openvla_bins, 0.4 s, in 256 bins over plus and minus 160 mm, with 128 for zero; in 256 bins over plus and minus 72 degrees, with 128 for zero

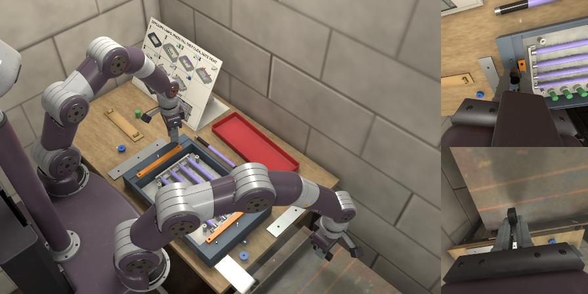R 291 295 1227, -1 66 75, -72 52 -47, 14. L -168 -41 1539, 2 67 74, 38 68 -63, 20. Base. Camera 1241, -1 -66 -75

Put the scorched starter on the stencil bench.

128 128 128 128 128 128 20 113 79 181 128 136 137 32 128 128 128
